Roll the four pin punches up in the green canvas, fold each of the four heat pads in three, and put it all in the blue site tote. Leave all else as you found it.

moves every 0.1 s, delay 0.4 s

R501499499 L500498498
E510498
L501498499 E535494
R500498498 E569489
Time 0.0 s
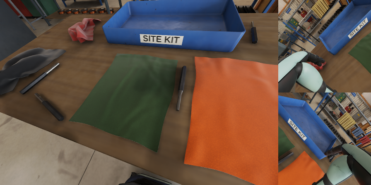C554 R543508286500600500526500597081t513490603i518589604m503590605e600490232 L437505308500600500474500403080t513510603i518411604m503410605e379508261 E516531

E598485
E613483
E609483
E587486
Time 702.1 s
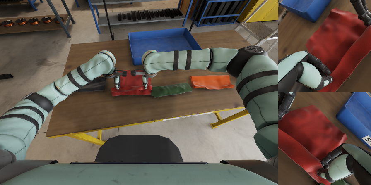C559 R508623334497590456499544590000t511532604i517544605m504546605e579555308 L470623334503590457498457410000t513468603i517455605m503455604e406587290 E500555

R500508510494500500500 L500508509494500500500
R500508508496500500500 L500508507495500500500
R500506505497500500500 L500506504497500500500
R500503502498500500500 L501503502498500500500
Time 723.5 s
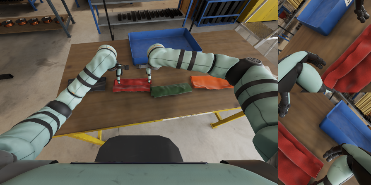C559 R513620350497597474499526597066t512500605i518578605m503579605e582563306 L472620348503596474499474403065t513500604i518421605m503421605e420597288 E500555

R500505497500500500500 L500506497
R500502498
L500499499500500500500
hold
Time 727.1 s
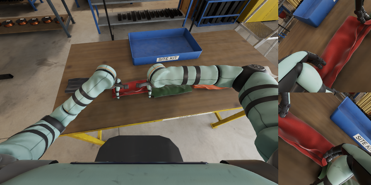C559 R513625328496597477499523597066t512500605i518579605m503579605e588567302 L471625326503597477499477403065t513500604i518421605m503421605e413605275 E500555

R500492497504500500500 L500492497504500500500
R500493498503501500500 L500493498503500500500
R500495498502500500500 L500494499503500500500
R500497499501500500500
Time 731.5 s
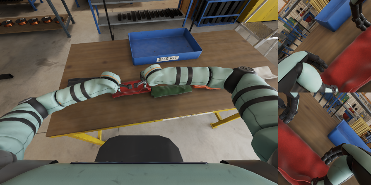C559 R506626343496600500482499598045t512511605i518568606m503568605e584570303 L470626337503600503518502402044t513489604i518433605m503432605e403590286 E500555

R500504499 L500505499
R501503499 L500503499
L500501499
hold
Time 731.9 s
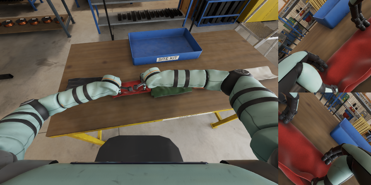C559 R505631343496600500482500598045t512510605i518568606m503568605e582572302 L470631337503600503518502402044t513489604i518433605m503432605e403591285 E500555

hold
hold
R500499499
R500500499 L501500499
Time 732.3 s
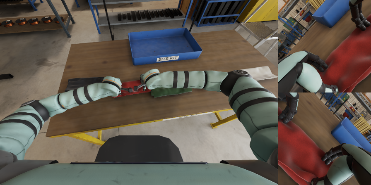C559 R506633344496600500482499598045t512510605i518568606m503568605e582573302 L470633337503600503518502402044t513489604i518433605m503432605e403592284 E500555

R500501499 L501501499
R500501499
Rt500501500 L500500499t500500501
R500500499 L500501499
R500500499 L500501499
R500501499
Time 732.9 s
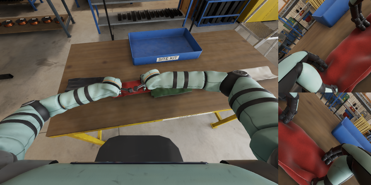C559 R505633344496600500482500598045t512511605i518568606m503568605e582573302 L470633337503600503518502402043t513489604i518433605m503432605e403592284 E500555

L500501499
Rt501500500m500499500
hold
hold
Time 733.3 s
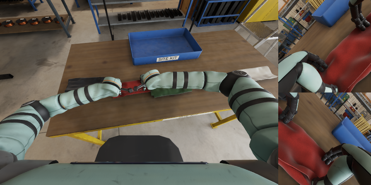C559 R505634344496600500482499598044t512511605i518568606m503568605e582574302 L470634337503600503518502402043t512489605i518433605m503432605e403592284 E500555

Ri500499499 Lt500501499
R500501499 L500502499500500500500
L500501500499500500500
L500501500
Rm501499500 L500501499499500500500m500500501
R500501498i500500501 L500501499
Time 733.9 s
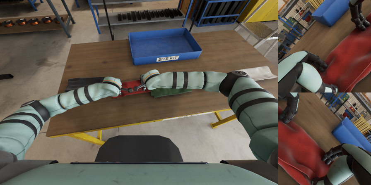C559 R505634344496600500482499598044t513511604i518567605m503568605e582574302 L470634337503600502518502402043t512489605i518432605m503432605e403592284 E500555

R500502498 L500502499
Rt501499500 Lt501500501
hold
hold
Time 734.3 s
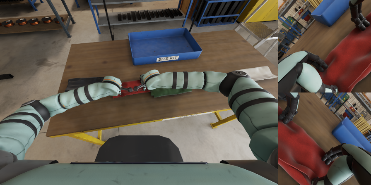C559 R505634344496600500482499598044t513511604i518567605m504568605e582574302 L470634337503600501518500402044t512489604i518432605m503432605e404592284 E500555

hold
R500501499500500500500i500501499
R500502499502500500500m499499501 L500502499501500500500
R500502499503500500500 L500502499502500500500t501501500
R500501498 Lm501500501
hold
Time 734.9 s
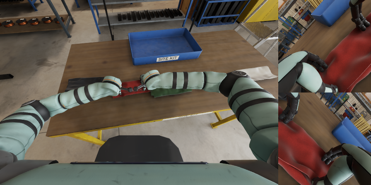C559 R505634344496600500482499598044t513511604i518567606m504568605e582574302 L470634337503600501518500402043t513489605i518433605m503432605e404592285 E500555

Rt501498501i500500501
hold
R500502499 Lm500499500
hold
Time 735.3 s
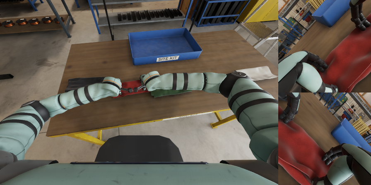C559 R505634344497600503482496598044t513512604i518568605m503568606e582575302 L470634338503600503518502402043t513489605i518433605m503432606e403592284 E500555

Rm500499499
Rt501497500
Rt501503500i500496500m500495500 Lt500497500i500504500m500504500
Rt500509500i500491500m500490500 Lt500491500i500509500m500510500
Rt500511500i500488500m500488500 Lt500488500i500512500m500512500
Rt500511500i500487500m500488500 Lt500488500i500512500m500512500
R500501501t501511500i500493500m500495500 L500502500t500488500i500505500m500506500
Rt501505500i500494500m500495500 Lt500501500i500505500m500505500
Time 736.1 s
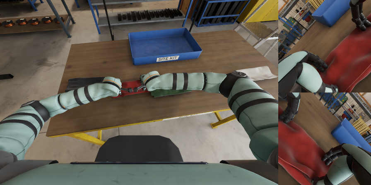C559 R505634344497600503482497598041t512512605i518567606m503565605e582574302 L470634338503600503518502402042t513489605i518434605m504434605e403592284 E500555

R500502500t500505499 Lt501493498i500504499m500503499
Ri500496499m500498499 Lt501487496i500509497m500505498
Rt501510497i500492497m501496498 Lt502480494i499511496m500506497
Rt502515496i499488496m501494498 Lm500505498
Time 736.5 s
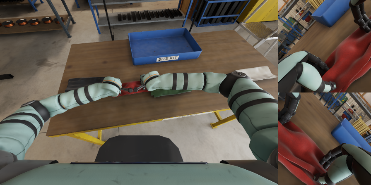C559 R505634344497600503482497598020t512522605i518555606m503554606e582575302 L470634338503600502518502402022t512480605i518445605m504445606e403592285 E500555

R501502499t502516495i499489496m500494498 L500501499t501490497
Rm500496499 Lt501491498
R500502499t501508497i500494498 L500502499m500503500
Rt501507498i500495499 Li500506498
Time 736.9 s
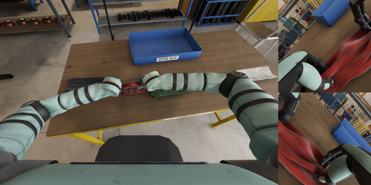C559 R505634344497600503482496598012t513526604i518550605m504552604e582575302 L470634337503600502518502402007t513471602i517452603m504450604e403592284 E500555

Rt501505499i500496499 Lt501490497i500507498m500504499
Rt500504499m500499500
Rt500502500i500498500
Rt500500501i500499500 Lt501491497i500507498
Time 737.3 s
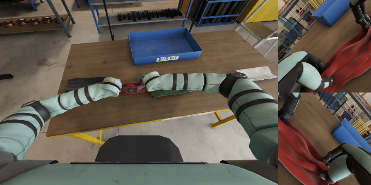C559 R505634344496600503482496598003t513532602i517546604m504549604e582575302 L470634337503600503518502402005t513470602i517452603m504451604e403592284 E500555

Rt500499501i500500501m500500501 Lt501492498i500506498m500503499
Rt500498500 Lt501493499i500505499
Rt500499500 Lt501494499m500502500
Rt500499500 Lt501492497i500507498m500504499
Lt501489496i500509497m500505498
Lt501488496
Rt500499501 Li499509497
hold
hold
Lm500505499
Rm500500501
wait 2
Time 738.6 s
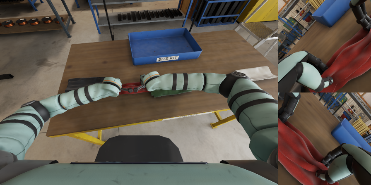C559 R505634344496600503482496598006t513529604i517546605m504548605e582575302 L470634338503600503518502402004t513470603i517453605m503453605e403592284 E500555

R500499500 Lt502487496i500509497
hold
Rt500501500
Li499510496m500505498
Lt501486495
R500499500m500499500
hold
Ri500499500
R500499499
Rt500500499i501500500m500501500
R501502499t500492501i501510502m500510502
R501503498t500480500i500523501m500522501
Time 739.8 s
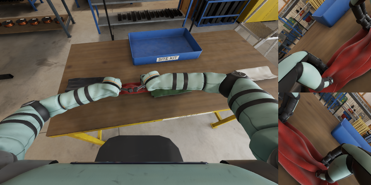C559 R505634344497600503482496598006t513528605i517546605m504547605e582575302 L470634338503600503518502402004t513471603i518453605m503453605e403592284 E500555

Rt500475500i500528500m500526500
Rt500476499i499525499m500523500
Rt500479498i500522497m500520498
Rt500482498i500513498m500515499
Rt500485498i500503500m500511499
Rt500490499i500496501m500499501
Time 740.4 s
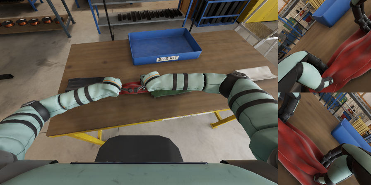C559 R505634344496600503482496598033t513516605i518562606m504562606e582575302 L470634338503600503518502402004t513470603i518453605m503453605e403592285 E500555

R500501499t500501501i500494501m500497501
Rt500514502i500491501m500493501
R500500499t500522501i500489500m500494500
Rt500522500i500490500m500494500
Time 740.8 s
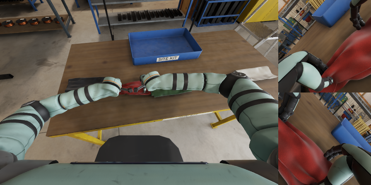C559 R505634344497600503482497598072t513498603i518582604m504583604e582575302 L470634338503600503518502402004t513470603i518453605m503454605e403592284 E500555

R501499500t500518499i500493500m500495500
R501498501t500510499i500495500m500494500
R500497501i500496500m500493500
R500495500t500501500m500494500
